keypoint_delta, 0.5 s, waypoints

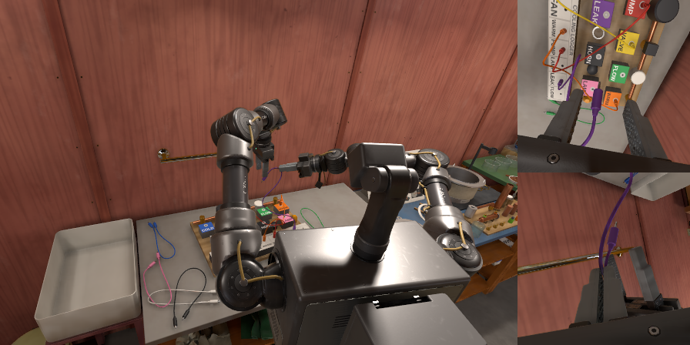R 135 567 995, -89 36 27, -29 0 -96, 3. L 54 581 993, 7 99 9, -43 -5 90, 46. Camera 922, 4 51 86, 100 -7 0

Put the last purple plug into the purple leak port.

R500500500500500495502500504 L523525507477500491482502494
